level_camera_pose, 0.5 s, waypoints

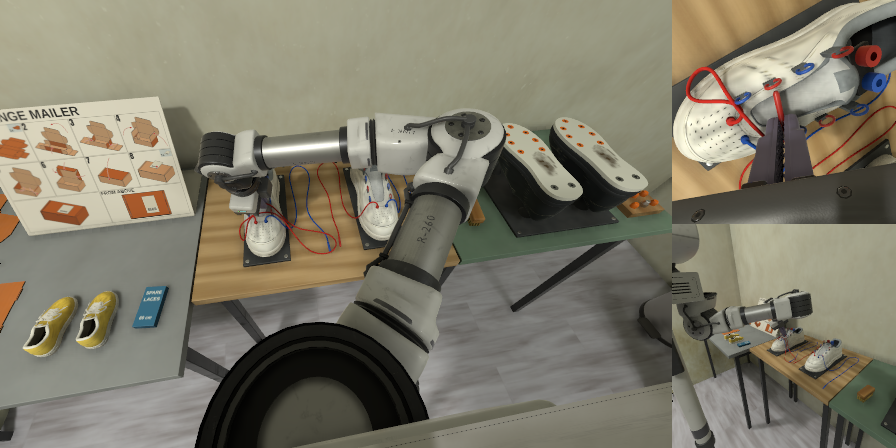R -177 512 443, 4 93 37, 7 -37 93, 4. Base. Head -9 54. Camera 619, 0 80 59, 100 0 0
R456628361504593537507463593004 B500500500 E500500

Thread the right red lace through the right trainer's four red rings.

R452629362501592538501462592000 E502499
